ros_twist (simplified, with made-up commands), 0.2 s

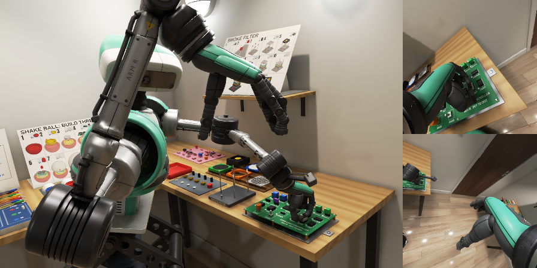R 298 -434 384, 0 -1 -100, 100 0 0, 96, tips 15 -12 123, 21 106 124, 4 106 125, -13 107 122, -28 104 102. L 523 -111 29, 3 -2 -100, -82 -57 -1, 6, tips 17 -31 106, 18 -61 108, 6 -45 63, -10 -42 57, -22 -41 52. Base. Camera 216 -901 486, 4 98 -21, 99 -6 -9

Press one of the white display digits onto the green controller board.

right_twist: {linear: {x: 0.000, y: 0.000, z: 0.000}, angular: {x: 0.00, y: 0.00, z: 0.00}}
right_gripper: {position: 0.096}
right_thumb: {thumb_x: 0.000, thumb_y: 0.000, thumb_z: 0.000}
right_index: {index_x: 0.000, index_y: 0.000, index_z: 0.000}
right_middle: {middle_x: 0.000, middle_y: 0.000, middle_z: 0.000}
right_ring: {ring_x: 0.000, ring_y: 0.000, ring_z: 0.000}
right_little: {little_x: 0.000, little_y: 0.000, little_z: 0.000}
left_twist: {linear: {x: -0.006, y: 0.003, z: -0.023}, angular: {x: 0.00, y: 0.00, z: 0.00}}
left_gripper: {position: 0.000}
left_thumb: {thumb_x: 0.000, thumb_y: 0.000, thumb_z: 0.000}
left_index: {index_x: 0.000, index_y: 0.000, index_z: 0.000}
left_middle: {middle_x: 0.000, middle_y: 0.000, middle_z: 0.000}
left_ring: {ring_x: 0.000, ring_y: 0.000, ring_z: 0.000}
left_little: {little_x: 0.000, little_y: 0.000, little_z: 0.000}
cmd_vel: {linear: {x: 0.000, y: 0.000}, angular: {z: 0.00}}
